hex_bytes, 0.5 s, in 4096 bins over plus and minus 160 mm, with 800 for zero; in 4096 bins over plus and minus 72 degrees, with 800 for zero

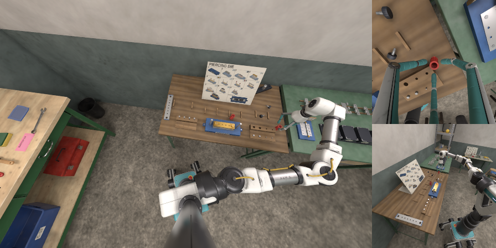R 711 875 337, 0 100 0, 36 0 -93, 44, tips 0 -28 200, 24 14 200, -24 14 200. Base. Camera 938, -1 93 37, 100 1 0

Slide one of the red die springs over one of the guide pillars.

7FD8068D0800800800C01800800800800800800800800800800800800
